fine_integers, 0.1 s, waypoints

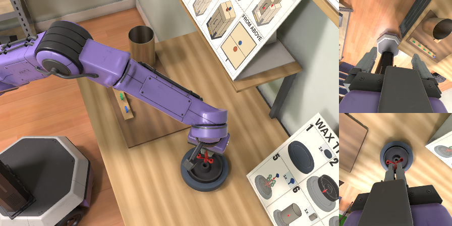R 370 -698 132, 19 7 -98, 36 -93 0, 9. L 461 -52 309, 0 0 -100, 0 -100 0, 94. Base. Camera -30 -946 1010, 39 39 -84, 71 -71 0
37016,-69830,13231,-30339,-5736,-3199,917,46149,-5188,30934,-31415,-20,-8,9400,0,0,0

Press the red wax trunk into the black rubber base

37039,-69848,11193,-30326,-5746,-3122,16,46086,-5172,30957,-31419,-20,-6,9400,-48,0,-3
